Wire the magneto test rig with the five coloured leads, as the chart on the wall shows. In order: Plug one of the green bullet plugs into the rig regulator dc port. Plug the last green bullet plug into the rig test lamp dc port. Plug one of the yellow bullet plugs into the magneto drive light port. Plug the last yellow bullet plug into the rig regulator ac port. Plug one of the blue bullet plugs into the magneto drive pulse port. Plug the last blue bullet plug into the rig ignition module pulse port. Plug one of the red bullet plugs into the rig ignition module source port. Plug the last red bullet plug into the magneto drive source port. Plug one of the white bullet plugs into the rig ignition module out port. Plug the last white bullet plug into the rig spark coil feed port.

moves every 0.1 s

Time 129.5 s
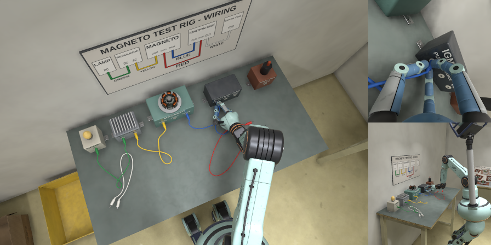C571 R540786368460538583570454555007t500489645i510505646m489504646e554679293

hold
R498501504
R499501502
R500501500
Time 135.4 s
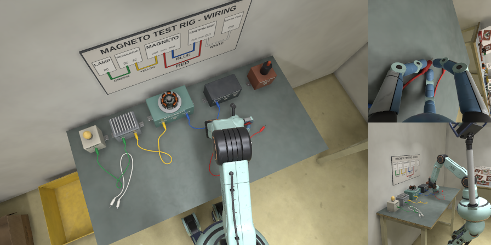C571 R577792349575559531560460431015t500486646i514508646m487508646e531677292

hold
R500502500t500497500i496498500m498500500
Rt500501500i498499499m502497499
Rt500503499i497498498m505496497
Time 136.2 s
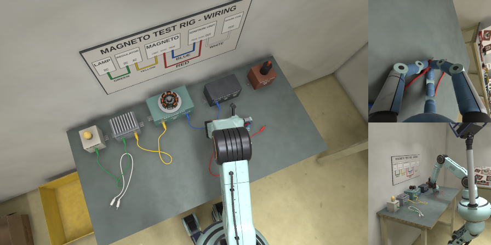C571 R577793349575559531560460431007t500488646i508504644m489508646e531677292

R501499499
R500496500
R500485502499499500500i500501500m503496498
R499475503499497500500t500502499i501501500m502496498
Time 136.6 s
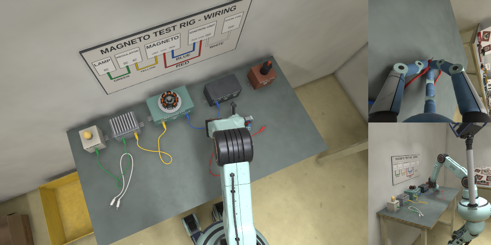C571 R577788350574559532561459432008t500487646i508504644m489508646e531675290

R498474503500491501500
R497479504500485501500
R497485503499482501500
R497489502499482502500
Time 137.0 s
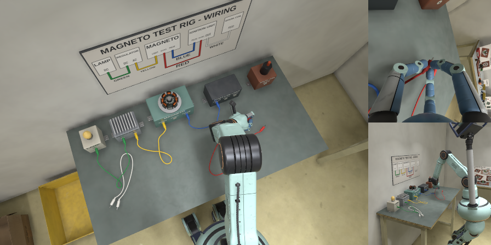C571 R575780351565560547575460448009t500487646i509505644m488508646e534665283

R497490502499481502500
R497490503499481502500
R496490503498481502500
R496491504498481501500
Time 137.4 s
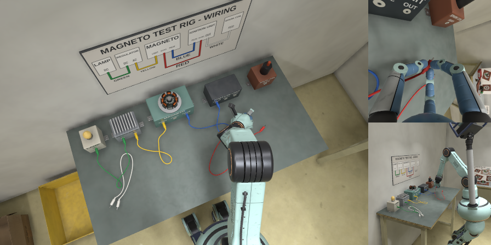C571 R573775353548563561588461472009t500487646i509505644m488507646e538658277

R496491504499481501500
R495491504499482502500
R495491505498481502500
R495491506498481501500
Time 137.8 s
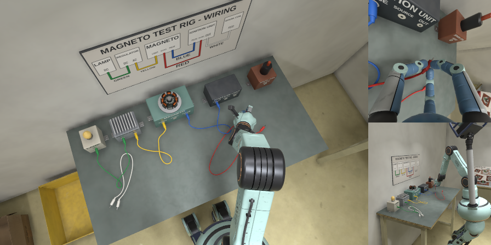C571 R570772355528565571592462498009t500487646i509505644m488507646e543654273

R495492506498481501500
R495492506498481501500
R495493507498481501500
R495493507499481501500
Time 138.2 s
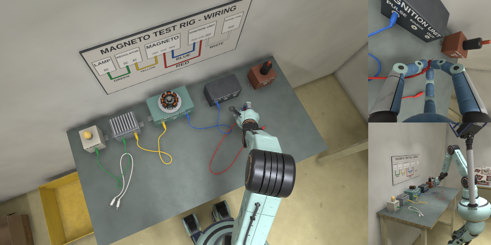C571 R568768358507567574589463525009t500487646i509505644m488507646e547652270

R494494508499481500500t500504499i499500500
R494495508498480500500t500504498m503495498
R494495509498480500500
R494495510498481500500i499499499
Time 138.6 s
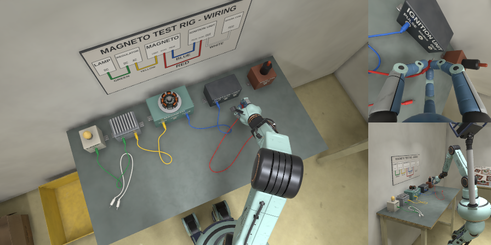C571 R565766361489569572580463548008t500487646i508505644m488507646e552652270

R492496512498482500500t500503499i501500500m503496498
R491497515498483500500t500502499
R490500517499489500500m502497499
R491502517t500503499
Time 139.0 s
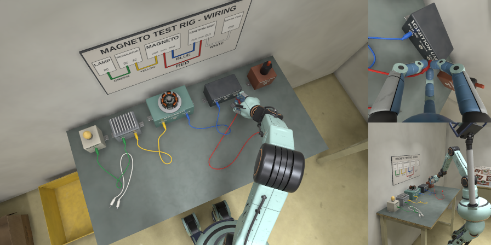C571 R560765368474571565567465565009t500487646i509505644m488507646e554655273

R494501511500499500500
hold
R500500500
hold
R500500501
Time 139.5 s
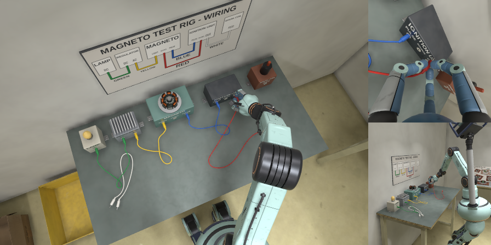C571 R560766370473571565567465566009t500487646i509505644m488507647e554657275

R498500506
R496501513
R495502517
R494503517
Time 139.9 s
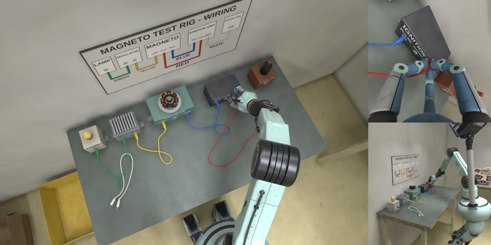C571 R558766375473571565567465566009t500487646i509505644m488507647e554659277

R495505513
R497507509
R499507505
R500507502t500502499m503498499
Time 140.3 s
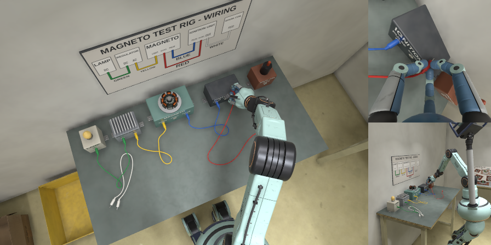C571 R557769379473571565567465566009t500487646i509505644m488507647e554662280

R500505500t500501500m501499500
R500504500t500499500i501501500m499500500
R500504499t500497500i503502500m497501500
R500505498
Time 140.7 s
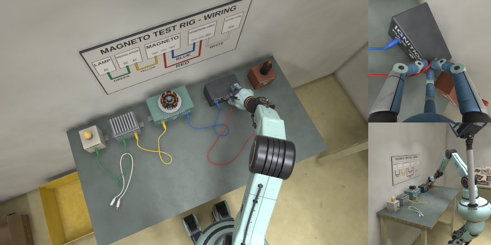C571 R557770379473571565567465566011t500486646i510506644m487509647e554663281

R501504498t500498500
R501503498m498500500
hold
Ri498498499
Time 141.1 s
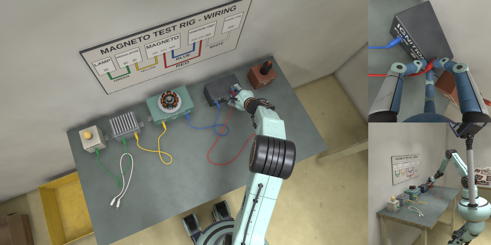C571 R557771378473571566567465565017t500484646i514508645m485509646e554663281

Ri497498499
hold
R500502500501500501500i501500501
R499503500507499503500t500504499i498498499m505497498
R500504500512500505500t500505498i496497498m507496497
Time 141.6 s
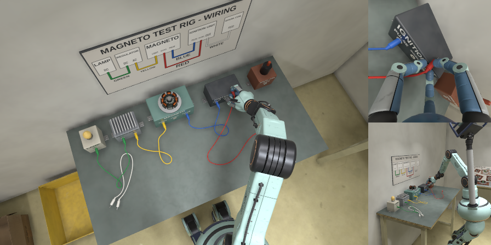C571 R557772378471567568567463564016t500485646i514508645m486508646e555664282

R501503500509501503500
Rt500497501i500500501m498501501
Rt500496502i499501502m497502502
Rt500500501i499500500m500500501
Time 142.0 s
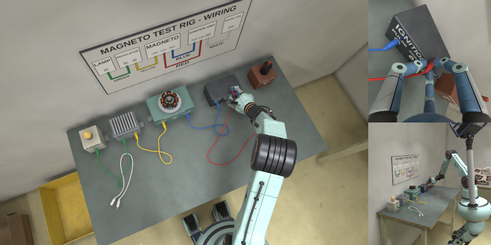C571 R557772378470560574569460561016t500484647i515508647m487508646e556665283

Rt500505498i494497497m506497497
hold
Rt500505498i494497497m506497497
Rt500505498i492496497m506497498
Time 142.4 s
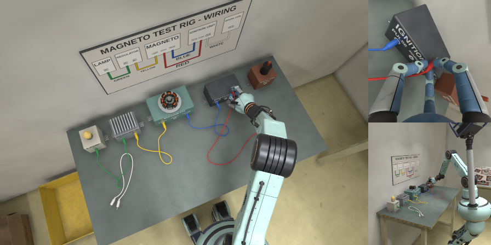C571 R557772378470560574569460561012t500487646i514508646m489506645e556665283

R500500501t500506498i491495496m507496497
Rt500506497i490495495m508496496
R500498501t500507496i489494494m509495495
R501497499
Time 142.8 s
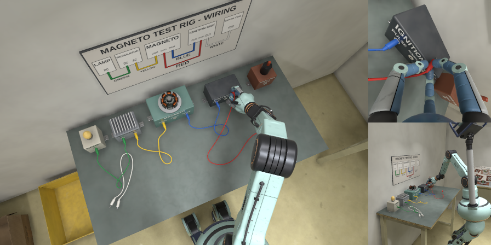C571 R557771378470561574569460561009t500489645i512507645m490506645e556665282

R503498487502500501500t500508496i489494494m510494494
R505501474504500502500t500509496m512493493
R502509471509499504500i489494494m513492493
R498519474514499506500t500510495i488493493m513491492
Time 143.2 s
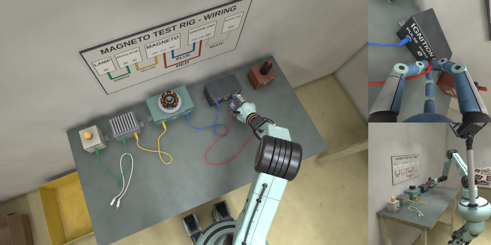C571 R558773368467552579570457557008t500489645i512506645m490506645e558663281

R494526484517500507500t500511494i486493492m514491491
R493529493516501506500t500512494m515490490
R493527499511500504500t500512493i485492491m516490489
R495522503507500503500t500513493i484492490m517489488
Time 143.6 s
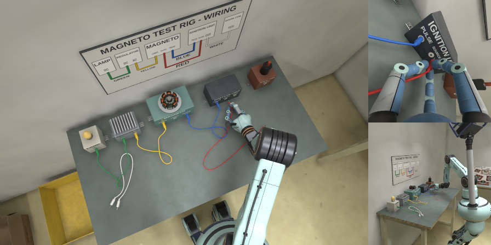C571 R555783366464534587573453549007t500489645i511506645m490506645e563678291

R497512503
hold
hold
R500501500
hold
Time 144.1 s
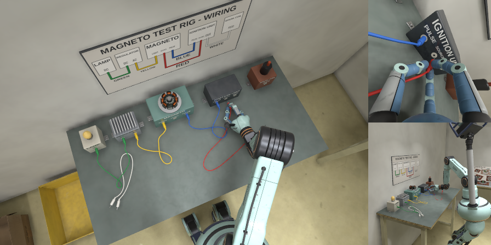C571 R554786366464531588574452547007t500489645i511506645m490506645e563683293

R499500503498498499500m517488488
R499500504496496498500
R499500504495496498500
R499500504496496499500
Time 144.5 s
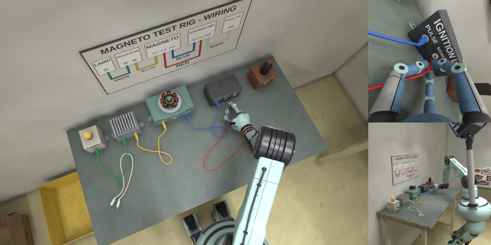C571 R554787367461535585572453551007t500489645i511506645m490506645e563681293

R499500504
R499500504
R498500503
R498500503
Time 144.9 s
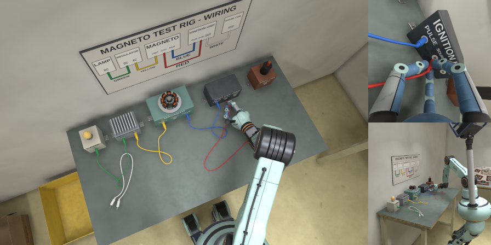C571 R553787369459537583570454555007t500489645i511506645m490506645e563681293

R499500504
R499500505
R497500506
R497500507
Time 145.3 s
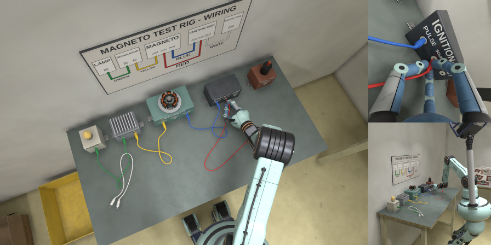C571 R553786371459537583570454555007t500489645i511506644m490505645e562681293

R497500508
R496500509
R496501510t500514492i485493491m518488487
R496501510
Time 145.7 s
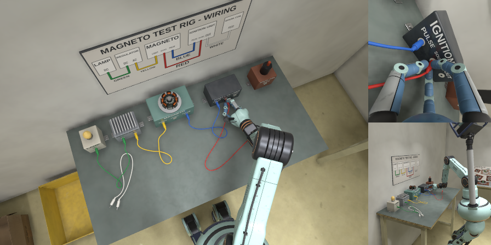C571 R552786373459537584570454555007t500489645i510506644m489504644e562682293

R497501508
Ri484491490m519492489
R498501504
R499501501
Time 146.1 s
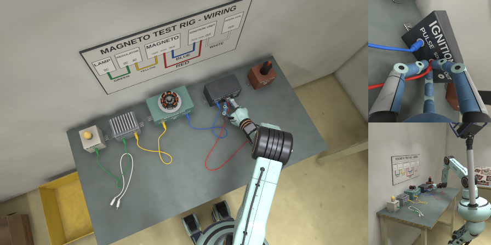C571 R552786373459537584570454555007t500489645i510506644m489504645e562682293

R500501499
R501501498
R501501498
Rm518490487
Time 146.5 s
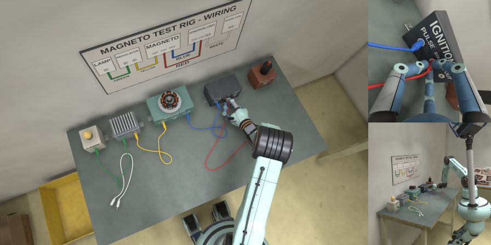C571 R552786373459537584570454554007t500489645i510506644m490505645e562682293

hold
hold
R500501499t500507497i491495495m509494495
R500501500t500501500i499500500m500500501
Rt500498500i502501500m498501500
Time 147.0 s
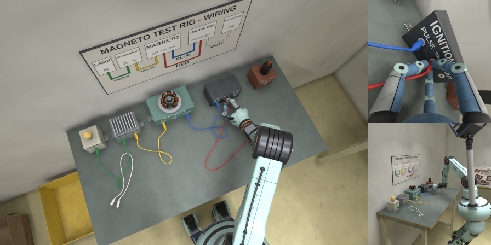C571 R552786373459537584570454554009t500488646i511507645m489505646e562682293

Rt500496500i503502500m497502500
Rt500497499
R500500500
hold
R501499498t500499500m499501500
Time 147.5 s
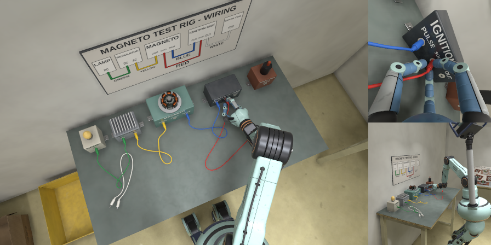C571 R552787373459537584570454555015t500485645i514508644m486507645e562682293

R502498495499500499500t500497501i501501501m498502501
R503496492498500499500i502501502m498502501
R504493489497500499500t500497501m498502501
R506490487494500498500i502501501
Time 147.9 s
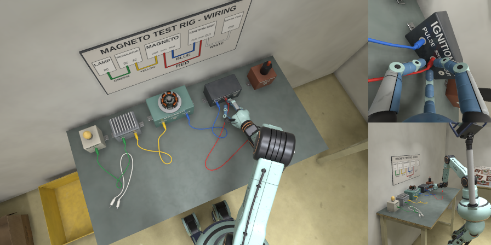C571 R553785369460540582569454556020t500482646i516509646m485509646e562678291

R507487485492501497500
R507485483493504497500
R508484482497507498500
R510486483498512499500
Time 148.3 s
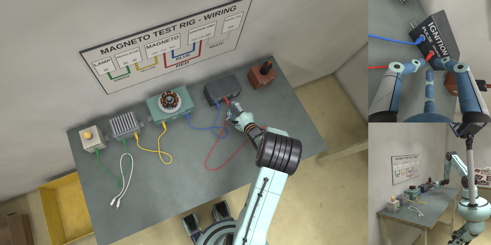C571 R557779362466548581571457555022t500481646i516510646m484509646e560668284

R511489483498517499500
R510492484498519499500
R510494484498519500500m499500500
R511495483498519500500
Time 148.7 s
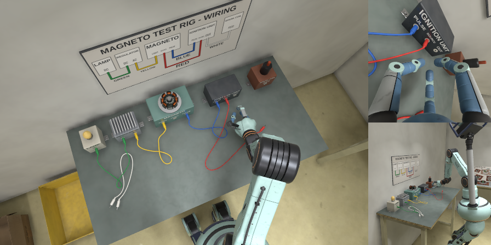C571 R562775355489551585583458536022t500481646i517510646m484509646e555660278

R511495483498519499500
R512496484498520499500
R512497485497520500500
R512498485497519500500
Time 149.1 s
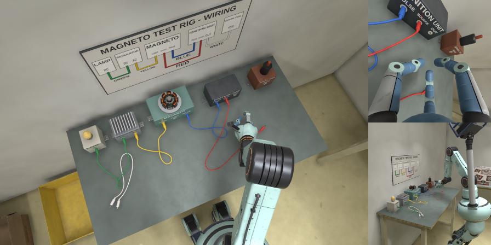C571 R568773348514554583590459512023t500481646i517510646m483509646e549656274

R512498485498519500500
R512499485498519500500
R512500486498519500500
R513502487498520500500
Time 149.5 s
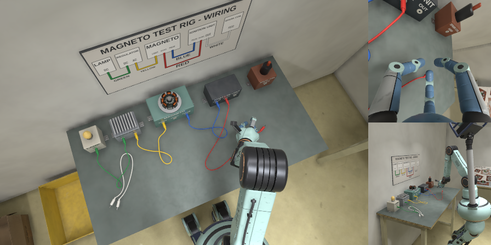C571 R574773341533556576591459491023t500481646i517510646m483509646e544653272

R514503487498520500500
R518507486498518500500
R521511485498516501500
R518515490499510500500
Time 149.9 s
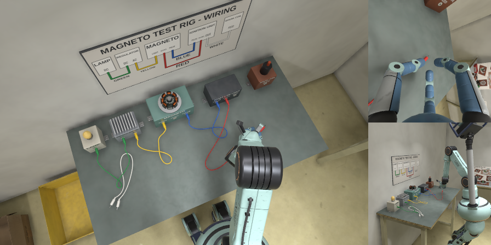C571 R582776334553559561585460465023t500481646i517510646m483509646e542655274

R512516497
R506511500
hold
hold
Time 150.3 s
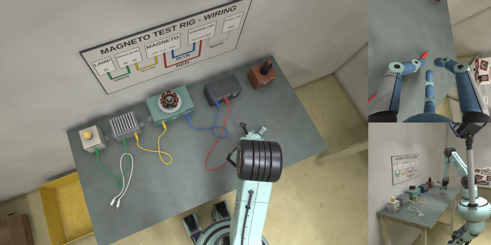C571 R586780333555559559583459463023t500481646i517510646m483509646e544658278

hold
R504505505
R508510510
R510513512
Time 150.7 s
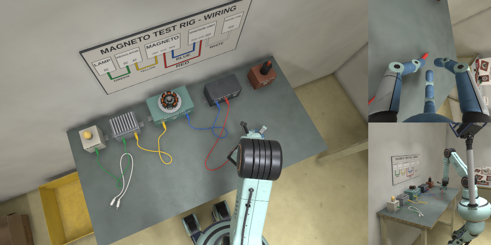C571 R587782334555559559583459463023t500481646i517510646m483509646e545661280

R511513512
R510514511
R509515511
R507515508
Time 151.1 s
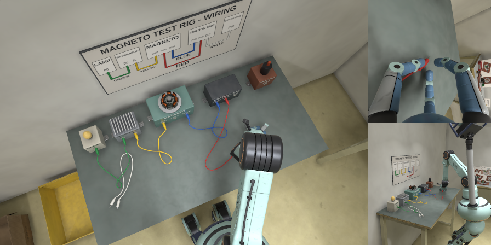C571 R592789340555559559583459463023t500481646i517510646m483509646e548667285

R505513505t500503500i497498500m503499500
R502508503t500502499i496498498m504498498
R501504501t500503500i497498500m503498500
R500504500t500503501i497498501m503498501
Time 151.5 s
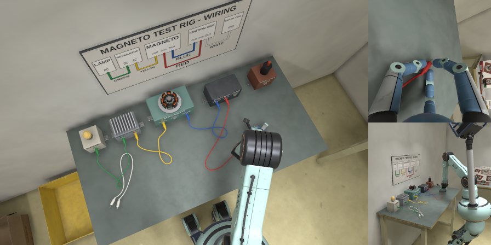C571 R593792342555558559583459463015t500485645i514508645m486508645e550670288

hold
Rt500496501i496498500m498500500
Rt500499500i497498498m502496498
Rt500501499i496498497m504495497
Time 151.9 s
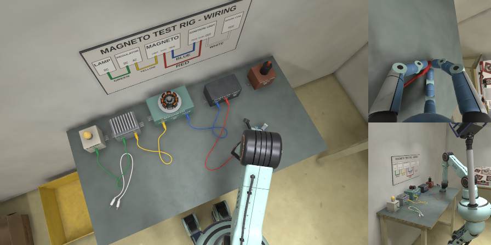C571 R593793342555558560583459463011t500487645i510506646m488509646e550671288

hold
Rm504496498
hold
hold
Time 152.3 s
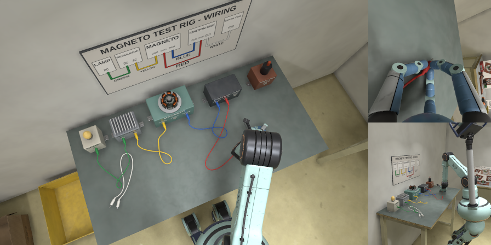C571 R593793342555558560583459463008t500487645i508505644m489508646e550671288

R501500499
R500497499
R494489500
R486481500i501500501m501497500
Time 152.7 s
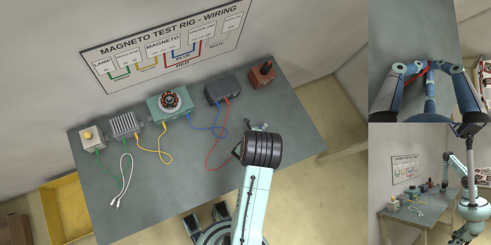C571 R592791342555559559583459463008t500486645i508505644m489508645e549669287

R472476499500499500500
R461475498500497501500m501497499
R457478497499492501500
R459482497498486501500
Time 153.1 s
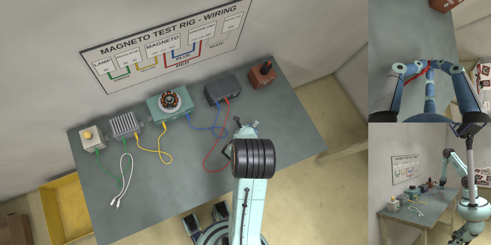C571 R577780341551559562586460468009t500486645i509505645m489507646e540659279

R463485497498482501500
R466487497498482502500
R466489497497481502500t500503499i499500499m502497498
R467490498497481502500i498499499m503496498
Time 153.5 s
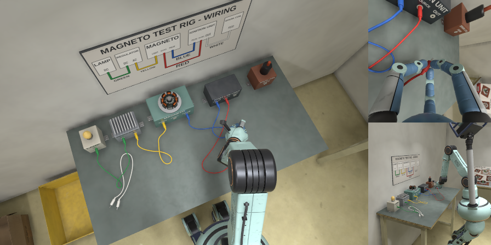C571 R561774340532562571592460494009t500486645i509505645m489507646e537652270

R467490499498481501500
R467490499498481501500t500503499
R466490499497481501500
R466491500497481501500
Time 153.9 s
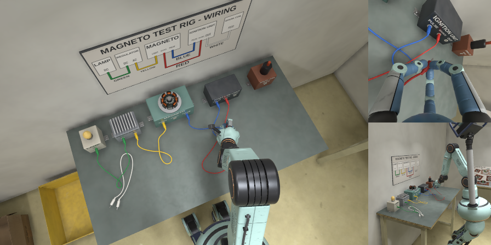C571 R545770339511565575590461520007t500487646i507504644m489507646e536647263

R466491500497481501500
R466491501497481501500
R466492502497481500500
R465492503497481500500
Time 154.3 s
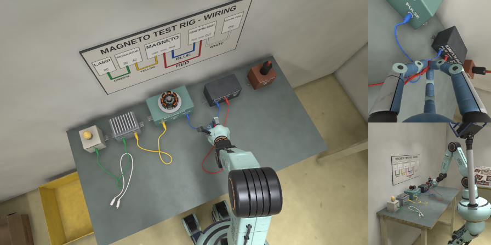C571 R530766340490568572581463546007t500487646i507504644m489507646e535644258

R462493504497481500500
R458493506498483500500
R458494510498489501500
R460496513499494501500
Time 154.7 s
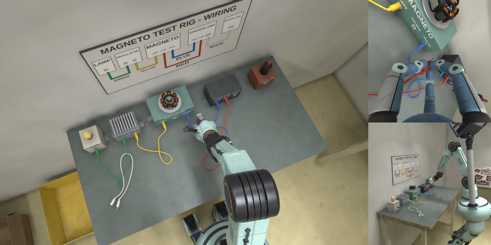C571 R512763342475571566568464564007t500487646i507504644m489507646e533644257

R471499513
R483501511i501501500m501496499
R493501507
hold
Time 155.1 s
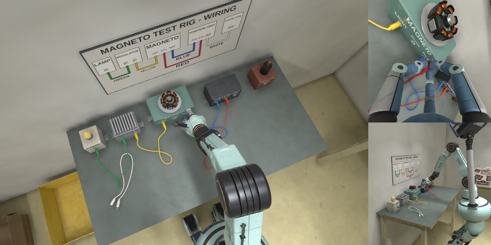C571 R503763347473571565567465566008t500487646i507504644m488507646e530646259

R500500500m502497499
hold
R500500501
R498500507
